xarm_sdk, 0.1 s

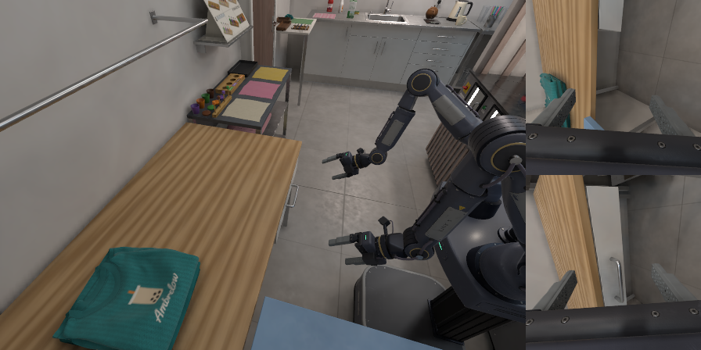R 559 -295 857, 81 -1 -58, -58 0 -81, 100. L 491 176 923, 76 -1 -64, -64 0 -76, 100. Base. Camera 623 626 1650, 21 -69 -69, -96 -29 0
right.set_servo_cartesian([559.1, -294.7, 856.9, -125.7, 0.0, -90.4])
right.set_gripper_position(775)
left.set_servo_cartesian([491.0, 176.3, 923.0, -130.1, -0.1, -90.3])
left.set_gripper_position(769)
base.move(0.0, 0.0, 0.0)

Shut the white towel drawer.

finish()
